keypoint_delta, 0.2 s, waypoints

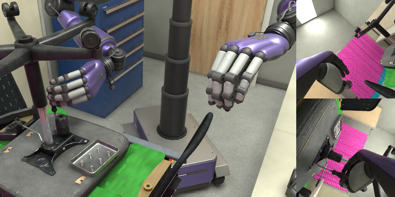R -367 699 1150, -94 21 -27, 25 -10 -96, 26, tips 26 55 217, 37 106 219, 7 109 219, -22 104 212, -48 107 191. L 226 482 796, -34 83 -43, 74 53 43, 30, tips 26 -54 218, 37 -110 219, 7 -110 219, -22 -111 213, -48 -115 191. Camera 1605, 1 52 86, 100 -2 0

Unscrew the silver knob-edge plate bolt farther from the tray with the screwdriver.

R500500500505499485497502514t502527492i499480493m500496499r500497499l500501500 L500500499504503503498498499t500500500i500500500m500500500r500500500l500499500
